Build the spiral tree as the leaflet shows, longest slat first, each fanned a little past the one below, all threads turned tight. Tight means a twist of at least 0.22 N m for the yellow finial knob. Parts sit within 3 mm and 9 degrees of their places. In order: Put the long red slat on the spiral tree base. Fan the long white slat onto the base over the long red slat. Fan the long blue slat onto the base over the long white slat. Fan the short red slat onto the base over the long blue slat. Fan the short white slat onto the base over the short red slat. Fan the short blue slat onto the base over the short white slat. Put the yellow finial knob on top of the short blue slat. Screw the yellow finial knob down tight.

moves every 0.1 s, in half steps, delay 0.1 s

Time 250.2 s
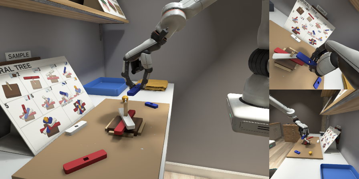C516 R504545427501600501404500527022t521545677i533587678m510587678r486560580l469559572e628435432

R487488480497460501500
R485492479497462501500
R485496477497462501500
R487498478496462500500
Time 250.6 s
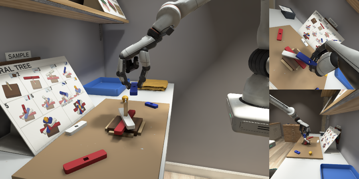C516 R501543422500600502400500497022t521545677i533587678m510587678r486560580l469559572e627435433

R486496475496460500500
R485498473496460499500
R483500467496456499500
R478498463496450500500
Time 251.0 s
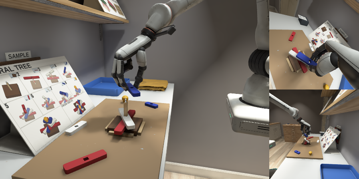C516 R497543417500600502406501466022t521545677i533587678m510587678r486560580l469559572e622436434

R476498458496448500500
R475502456496450499500
R479506460496460499500
R485510468496470500500
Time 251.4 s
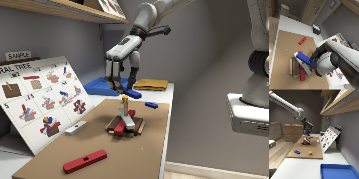C516 R491543408500600502425501434022t521545677i533587678m510587678r486560580l469559572e610439434

R493508480496484500500
hold
R503498499498500499500
R504498501498500499500
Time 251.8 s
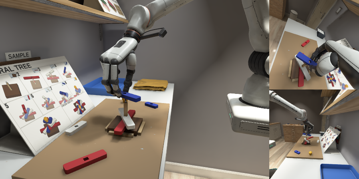C516 R490545405500600501432500427022t521545677i533587678m510587678r486560580l469559572e604442434

R502498501
hold
R506500502
R509502504499498502500
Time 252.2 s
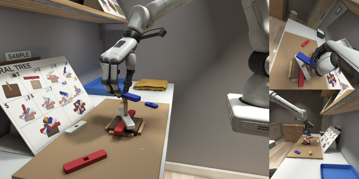C516 R490545405500600500432500427022t521545677i533587678m510587678r486560580l469559572e604442434

R509504504
R505504504
R503510503
R504520501
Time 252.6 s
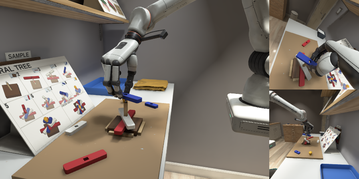C516 R490546405499600500433499426022t521545677i533587678m510587678r486560580l469559572e604442434

R504522501
R502518501
R502526501
R504542501
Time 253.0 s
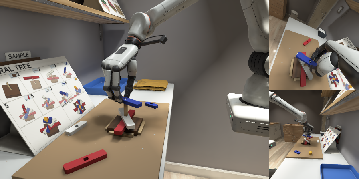C516 R490551405499600500433499426022t521545677i533587678m510587678r486560580l469559572e602443434

R504552501
R504552501t503535487i498482493m498481491r499501499
R504538501t501516496i499492498m499491497r500501500
R504518501t500499500i499500500m501500500r500499500
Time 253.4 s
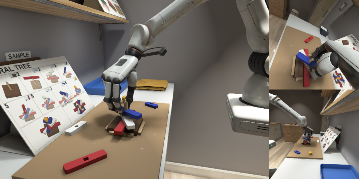C516 R490562405500600500433500426022t521544677i534587678m509587678r486560579l469559572e598445434

Ri499501500m501501500r500499500
R504498501t500499500i500502500m500502500
Rt500499500i500502500m500502500
Rt500497500i500504500m500504500
Rt500491499i500509499m500509499r500499506l501498505
